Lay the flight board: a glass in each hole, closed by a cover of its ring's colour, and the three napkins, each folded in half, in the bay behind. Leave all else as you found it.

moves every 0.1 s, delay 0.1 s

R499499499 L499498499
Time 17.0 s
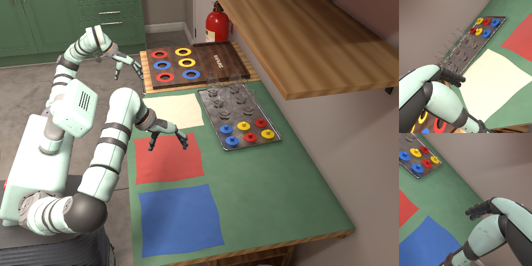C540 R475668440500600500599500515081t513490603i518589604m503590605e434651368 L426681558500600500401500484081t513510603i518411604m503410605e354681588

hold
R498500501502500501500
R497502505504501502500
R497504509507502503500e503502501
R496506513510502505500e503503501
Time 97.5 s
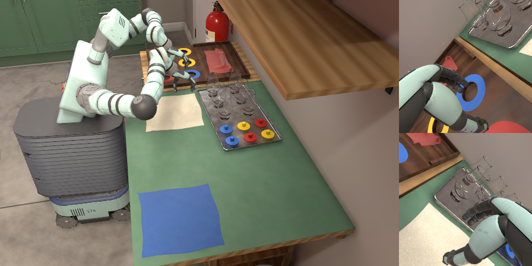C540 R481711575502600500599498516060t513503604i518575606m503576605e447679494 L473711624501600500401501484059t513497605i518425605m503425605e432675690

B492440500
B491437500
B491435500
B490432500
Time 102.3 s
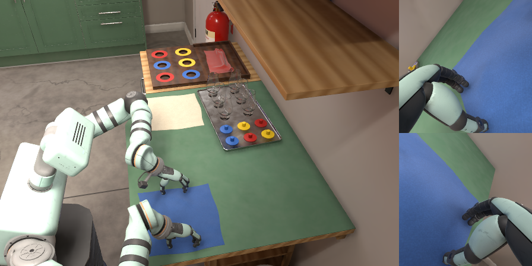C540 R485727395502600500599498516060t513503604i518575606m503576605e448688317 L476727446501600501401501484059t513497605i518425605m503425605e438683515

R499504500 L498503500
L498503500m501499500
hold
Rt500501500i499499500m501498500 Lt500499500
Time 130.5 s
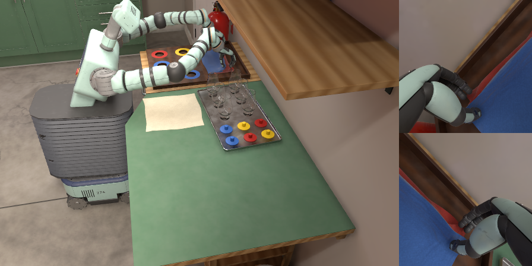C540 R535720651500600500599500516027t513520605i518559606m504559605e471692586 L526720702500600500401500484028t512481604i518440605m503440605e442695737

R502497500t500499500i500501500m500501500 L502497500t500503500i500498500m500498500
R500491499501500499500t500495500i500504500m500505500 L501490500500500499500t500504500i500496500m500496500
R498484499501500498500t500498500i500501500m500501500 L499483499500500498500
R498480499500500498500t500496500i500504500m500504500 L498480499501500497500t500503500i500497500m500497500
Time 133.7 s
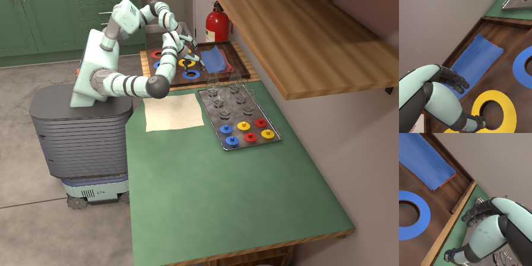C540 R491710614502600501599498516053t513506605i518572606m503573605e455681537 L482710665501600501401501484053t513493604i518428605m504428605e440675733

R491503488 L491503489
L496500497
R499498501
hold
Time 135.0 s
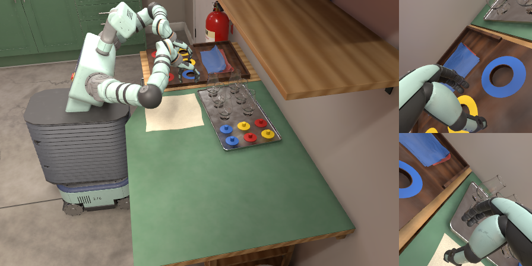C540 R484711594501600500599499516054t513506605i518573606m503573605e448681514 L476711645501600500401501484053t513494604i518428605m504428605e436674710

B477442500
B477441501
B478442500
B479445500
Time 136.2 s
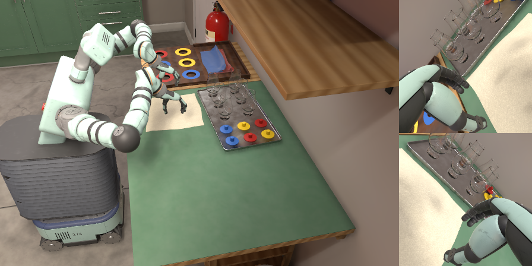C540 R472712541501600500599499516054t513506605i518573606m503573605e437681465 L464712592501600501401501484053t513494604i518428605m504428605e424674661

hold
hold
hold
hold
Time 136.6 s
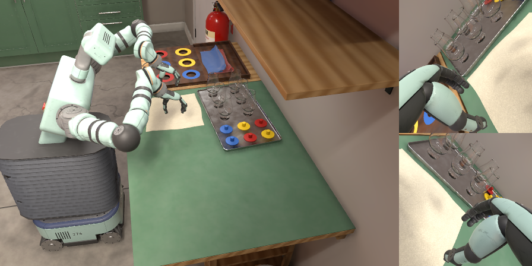C540 R472711541501600500599499516054t513506605i518573606m503573605e437681464 L464711592501600501401501484053t513494604i518428605m504428605e424674661

R500506499 L500507500
R501514497 L500514498
R502517496 L501517497
R502517496 L501517497
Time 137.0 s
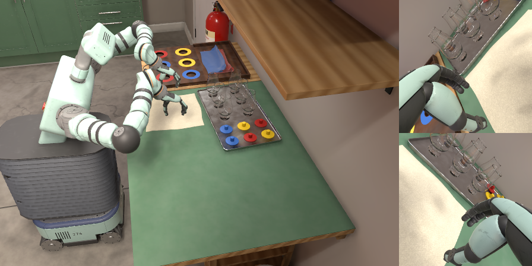C540 R473716540501600500599499516054t513506605i518573606m503573605e437684463 L464716591501600501401501484053t513494604i518428605m504428605e425677661

R501516497 L501517498
R501515497 L500516498
R500511498 L499511499
R499506499 L499506500
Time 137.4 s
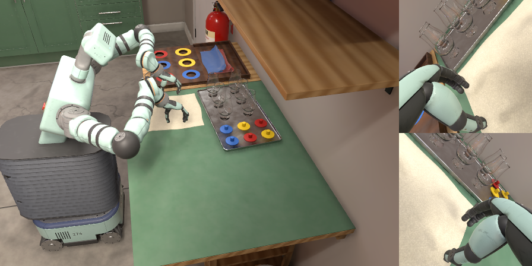C540 R474724539501600500599499516054t513506605i518573606m503573605e436688461 L465724590501600501401501484053t513494604i518428605m504428605e427681660

R499504501 L499504500
R499504501 L499504500
R499504500 L499504501
R499504500 L499504501
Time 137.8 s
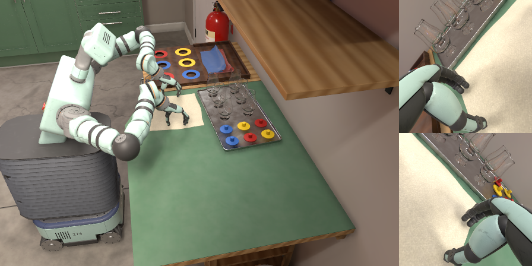C540 R474726539501600500599499516054t513506605i518573606m503573605e436689461 L465726590501600501401501484053t513494604i518428605m504428605e427683660

R499504501 L499504500
R499503501 L499504500
R499503500
hold
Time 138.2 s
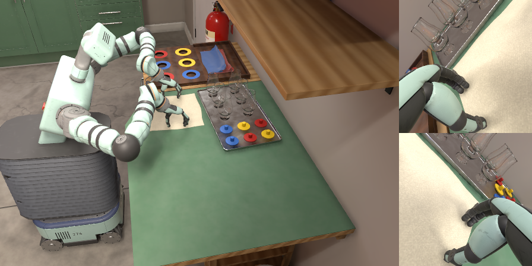C540 R474728539501600500599499516054t512506605i518573606m503573605e436690461 L465728590501600501401501484053t512493604i518428605m503427605e428684660

Rt500501500 Lt500499500i500501500m500502500
Rt501507500i500497500m500497500
Rt501514499i499492499m500495499 Lm500503500
Rt501518498i499490499m500494499 Lm500503501
Rt501519498i500491499m500493499 Lt500498500i500501500m500501500
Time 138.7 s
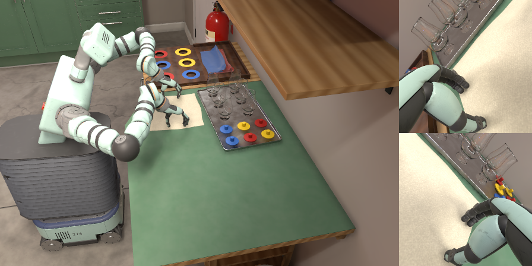C540 R474728539501600500599499516049t512507604i518568605m503571605e436690461 L465728590501600501401501484053t512493604i518428605m503427605e428684660

Rm500494500 Lt501491500i500505500m500503500
Rt501513499i500497500 Lt501485499i500509500m500505500
Rt501509499 Lt501481498i500511499m500507499
Ri500501500 Lt501481498i500510499m500507499
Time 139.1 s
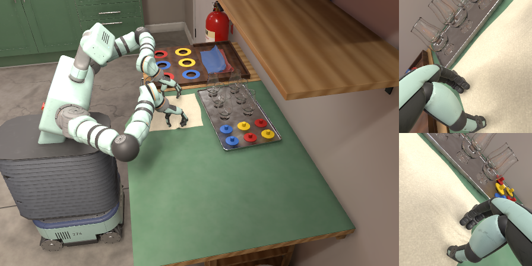C540 R474728539500600500599500516037t512513604i518561605m503564604e436690461 L465728590501600501401501484046t512489604i518433605m503428605e428684660

Rt501504500i500503500m500501500 Lm500506499
Rt501499501i500506501m500503501 Lt501491499m500504500
Rt501498501i500506501m500504501 Lt501495500i500501500m500503501
Rt501498500 Lt501497500
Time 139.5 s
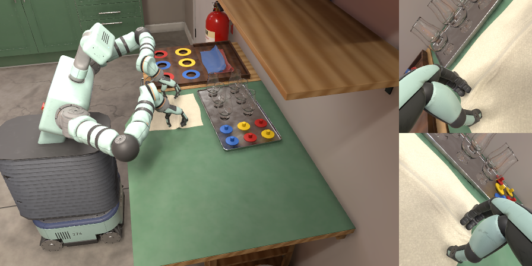C540 R474728539501600500599499516041t512512604i517565605m503565605e436690461 L465728590501600500401501484031t512482604i518440604m503436604e428684660

Ri500504500m500504501 L501503501500500499500t501497500
Lt501498500
Rm500504500 L500503501i500499500
Rt501500501i500501500m500502501 Lt500499500
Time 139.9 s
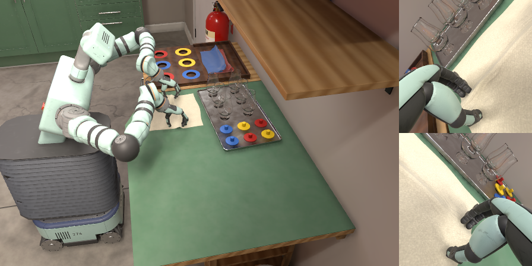C540 R474728539501600500599499516044t512511604i517567605m503567605e436690461 L465728590501600500401501484032t512482604i518440605m503437605e428684660

Lt500502501i500497501m500499501
Ri501501500 Lt500505501i500495501m500497501
Rt501501500i501500500 Li500495500m500497500
Ri500499500m500502500 Lt500506500i500496500m500496500
Rt501504500i500497500m500499500 Lt500507500i500497500m500496500
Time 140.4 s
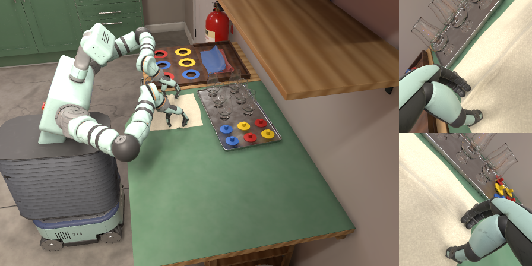C540 R474728539501600500599499516044t512511605i518568605m503567605e436690461 L465728590501600500401501484036t512483604i518434605m503435605e428684660

Rt501509499i499494499m500497499 Lt500508500
Rt501513498i499492499m500495499 Lt500509500
Rt501517497i500491499m500493499 Lt501507501i500501500m500499501
Rt502517497 Lt501508501
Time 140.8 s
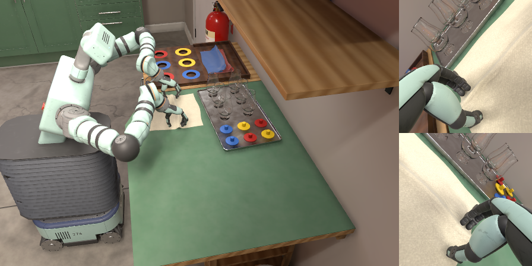C540 R474728539501600500599499516035t512514604i517560605m503562604e436690461 L465728590502600500401502484038t512484604i518434605m503434605e428684660

Rt502517497i500495499m500495499 Lt500502501
Rt501510499m500497500 Lt501495500i500504500m500502500
Rt500503500i500499500 Lt501488498i499508499m500504499
Rt499498501m500498501 L499503500t501484497i499511498m500505499
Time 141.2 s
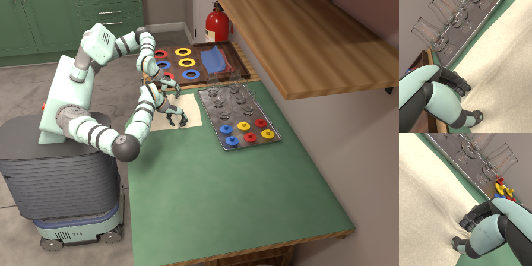C540 R474728539501600500599499516019t514526603i518556604m503559604e436690461 L465728590501600500401501484035t513484604i518438605m503435605e428684660

Rt499497501i500501501 Lm500506499
hold
Rt499495501i500502500m500500501 Lt501493499i500501500
Rt499493502i500504501m500502501 Lt500499501m500502501
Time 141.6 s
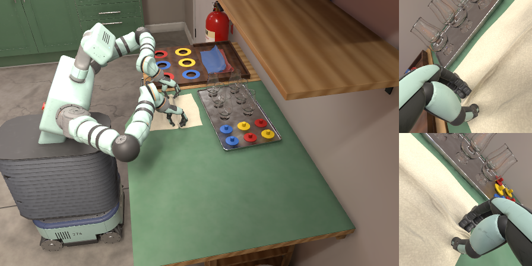C540 R474728539502600500599498516019t513525603i518556604m503558605e436690461 L465728590501600500401501484016t514471602i517446603m504440604e428684660

Rt499491502i500506501m500504501 Lt500503501i501498501m500501501
Lt499504501
Rt499489502i500505501m500505501 Lt499504501
Rt499488501i500505500 Lt499504502i500498501
Rt499487501m500504500 Lt499505502m500500501
Rt499486501i500504500
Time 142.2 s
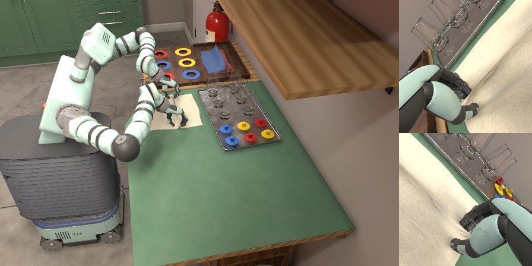C540 R474728539502600500599498516026t513522604i518562605m504561605e436690461 L465728590502600500401502484017t514472603i518445604m504441604e428684660

Rt499486501m500504501 Lt499505501m500501501
Rt499492501i500499500m500500501
Rt500500501 Lt499506501i500498500
Rt500508499i500494499m500498499 Lt499507501i500496500m500499500
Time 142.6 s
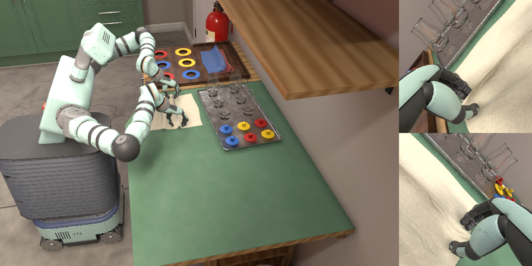C540 R474728539501600500599498516030t513520604i518563605m504563605e436690461 L466728590502600500401502484018t514474603i518444605m503441605e428684660

Rt501514497i500491499m500495499 Lt499508501m500498500
Rt501515496i500491498 Lt499509502i500497501
Rt501511497i500495499 Lt499510502i500497501m500498501
Rt500503500i500499500m500498500 Lt499511502
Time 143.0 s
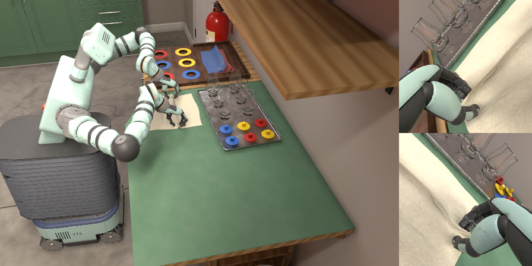C540 R474728539501600500599499516012t514532601i518554603m504558604e436690461 L465728590502600500401502484021t513475603i518442605m503440605e428684660

Rt499497502i500501501 Lt499512502i500496501
Rt499496502i500502501 Li500498501m500500501
Rt499493502i500503501m500500501 Lt499512502i500498501
Rt499491502i500503501m500499501 Lt499502501i500501500
Rt499490502i500503501 Lt500494499i500505499m500503499
Rt499490502i500503501 Lt501488497i500508498m500504499
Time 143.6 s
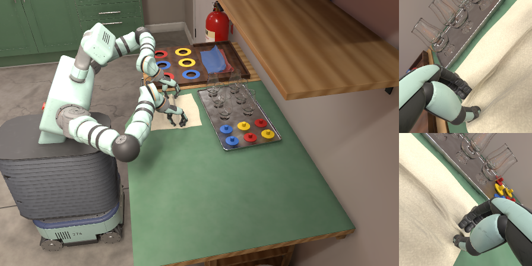C540 R474728539502600500599498516015t513529603i518555604m504558604e436690461 L465728590502600500401502484023t513477604i518442605m503441605e428684660

Rt500490502i500503501 Lt500491498i500506499
Rt500489502m500499501 Lt500495499i500502500m500502500
Rt500489502i500503501 Lt500498500i500499500
Rt500488502 Lt500499500
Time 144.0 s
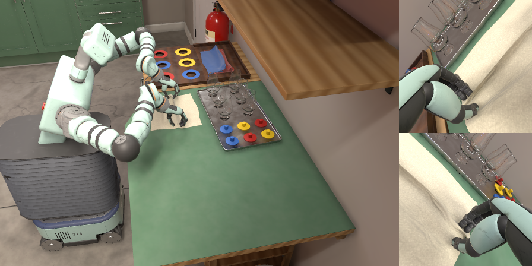C540 R474728539502600500599498516020t513525604i518557605m504558605e436690461 L465728590501600500401501484015t513473603i518448604m503444605e428684660

Lt499500500i500498500
Rt500494501i501500500
Ri500498500m500498500 Lt500501501i500499501
Rt500498501i500497500m500497500 Lt500502501i500499501m500501501
Rt500502499i500496499m500498499 Lt500500501
Rt501510498i500492498m500496499 Lt500493498i500504499m500503499
Rt501516496i500489497m500493498 Lt501487496i500508497m500505498
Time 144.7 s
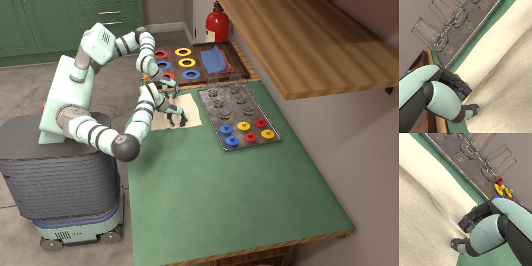C540 R474728539502600500599498516018t513525604i518555605m504557605e436690461 L465728590501600500401502484016t513473604i518446605m503444605e428684660

Lt501486495
Rt501512496i499494498 L501502501i500506498
Rt501508497i499495499m500496500 Lm500502500
Rt501509497m500497500
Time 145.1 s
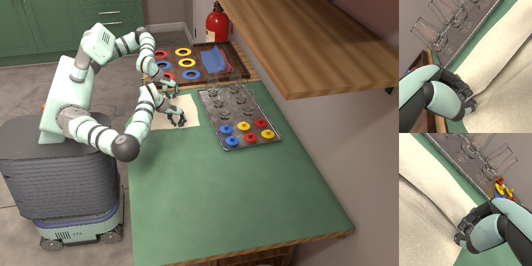C540 R474728539501600500599499516003t513533602i517548603m504551604e436690461 L465728590501600500401501484004t514466602i518451603m503449603e428684660

Lt500492498
Rt501510496i500494498m500497499 Li499505499m500502500
Ri500493498m500497499
Rt502511496 Lt500491497i499506499
R499501501 Li500507498m500503499
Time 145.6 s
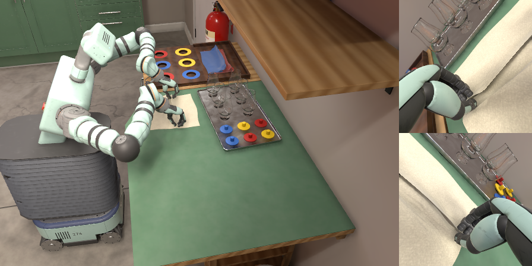C540 R474728539502600501599498516001t513534603i518547604m504548604e436690461 L465728590502600500401502484002t514465602i517451604m503450604e428684660

hold
Rm500498499 Lt500491497m500503499
Li500507498
hold
Lt500491496
Li499508497m500503499
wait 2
R499498501 L498498501
R499494501m500498500 L498494501
R499492500i500493497 L499492501
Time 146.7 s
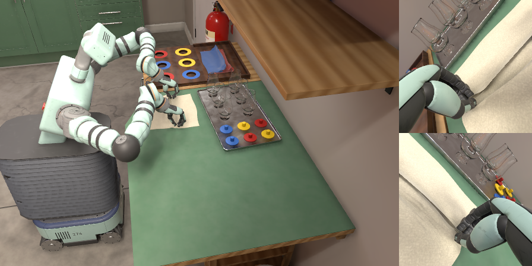C540 R474727539501600500599499516000t513535602i518547604m504547603e436689461 L465727590501600500401501484000t515463602i517451604m503451604e428683660

R498490500 L498491501i500508498
R498490500t501510496i499493497m500497499 L498490500
R499491500 L499491500
R499491500 L499491500
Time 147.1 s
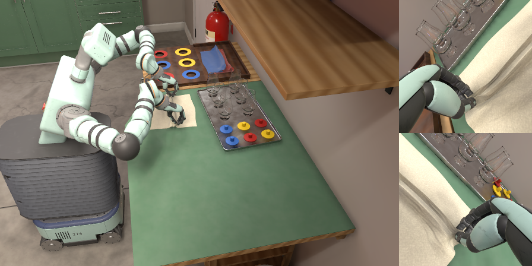C540 R474724539501600500599499516000t513536602i518547604m503546604e436687461 L465724590501600500401501484000t514463602i518452604m503452604e427681660

R499490501i500492497 L499490501t500491497m501503499
R499485501 L499485501
R499480501500500499500 L499480501500500499500i499508497
R499477502 L499478501
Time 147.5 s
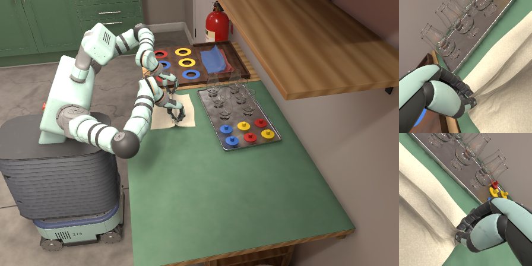C540 R474719539501600500599499516000t513536602i518547604m503546604e436685462 L465719590501600500401502484000t515463602i518452605m504452604e426677660

R499477502500500499500 L499478502500500499500t500490496m500504499e498495500
R499478501500500499500 L499478502i500509497e498495500
R498478501500500499500 L499478502500500499500e498493499
R498478502500501499500 L499478501e499494499
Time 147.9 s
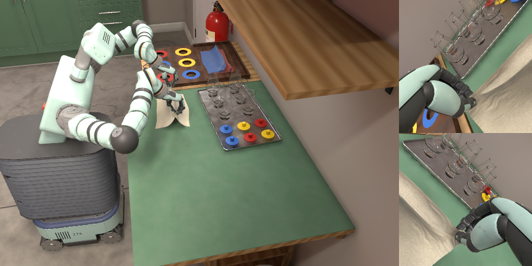C540 R474709539503600500599497516000t513536602i518547604m503546604e435680463 L465709591503600500401503484000t514463603i517452605m504452604e424673660

R499478502500501499500 L499478501500501499500e497495499
R499477502500500498500 L499477501501501498500i499509496
R498478503 L498478503
R497481511500500499500 L497481511500500499500
